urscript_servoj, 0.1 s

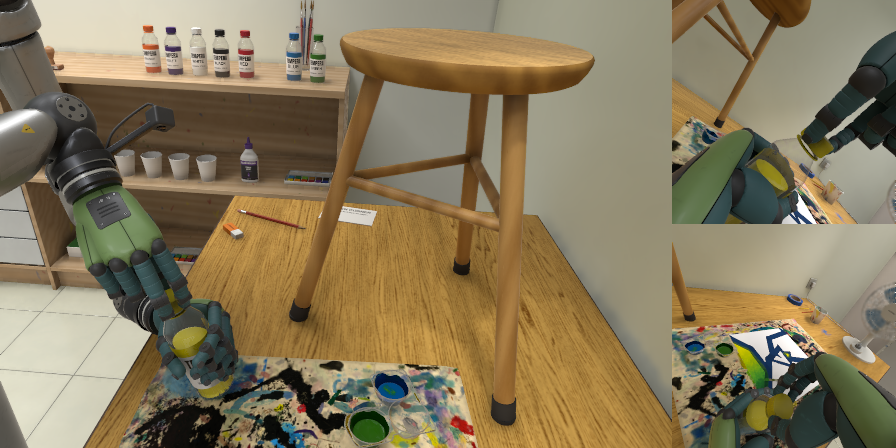R joints 61 11 -87 107 19 -111 123, 487 35 182, 22 14 -97, 80 -59 10, 21, tips 16 29 124, 25 65 125, 3 66 125, -10 40 59, -21 40 54. L joints 0 13 -33 85 34 22 53, 526 12 111, 52 -85 -3, -82 -49 -29, 6, tips 15 -31 122, 21 -56 123, 4 -47 121, -12 -52 120, -28 -66 109. Camera 810 -314 526, -29 83 -48, 93 35 4
servoj([1.0705, 0.1915, -1.5167, 1.8641, 0.3274, -1.9298, 2.1545]) # right
rq_move(198) # right
set_thumb([0.016, 0.029, 0.124]) # right
set_index([0.025, 0.065, 0.125]) # right
set_middle([0.003, 0.066, 0.125]) # right
set_ring([-0.010, 0.040, 0.059]) # right
set_little([-0.021, 0.040, 0.054]) # right
servoj([0.0063, 0.2282, -0.5811, 1.4847, 0.5978, 0.3916, 0.9175]) # left
rq_move(240) # left
set_thumb([0.015, -0.031, 0.122]) # left
set_index([0.021, -0.056, 0.123]) # left
set_middle([0.004, -0.047, 0.121]) # left
set_ring([-0.012, -0.052, 0.120]) # left
set_little([-0.028, -0.066, 0.109]) # left

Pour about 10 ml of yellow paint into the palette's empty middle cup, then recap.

servoj([1.1113, 0.2322, -1.5696, 1.9087, 0.3281, -1.8466, 2.0943]) # right
rq_move(237) # right
set_thumb([0.021, 0.068, 0.105]) # right
set_index([0.021, 0.044, 0.117]) # right
set_middle([0.005, 0.045, 0.115]) # right
set_ring([-0.010, 0.041, 0.057]) # right
set_little([-0.021, 0.040, 0.053]) # right
servoj([0.0066, 0.2291, -0.5814, 1.4862, 0.5981, 0.3891, 0.9180]) # left
rq_move(255) # left
set_thumb([0.016, -0.053, 0.115]) # left
set_index([0.020, -0.045, 0.120]) # left
set_middle([0.004, -0.046, 0.121]) # left
set_ring([-0.011, -0.048, 0.118]) # left
set_little([-0.027, -0.065, 0.108]) # left
